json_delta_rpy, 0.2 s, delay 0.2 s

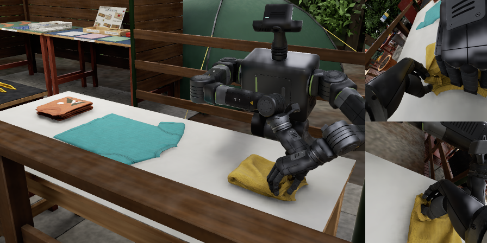R 505 236 36, 0 4 -100, 34 94 3, 20, tips 15 30 124, 21 64 125, 4 64 126, -13 64 122, -28 67 109. L 632 236 36, 0 -11 -99, -34 93 -10, 21, tips 15 -29 124, 21 -65 125, 4 -65 125, -13 -66 122, -28 -68 109. Base. Camera 1562 492 600, -78 -51 -36, -55 84 1

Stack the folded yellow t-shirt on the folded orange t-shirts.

{"right": {"position": {"x": -0.2, "y": 5.5, "z": 1.3}}, "left": {"position": {"x": -0.1, "y": 6.5, "z": 1.8}, "rotation": {"roll": 2.3, "pitch": 0.1, "yaw": -0.2}}}
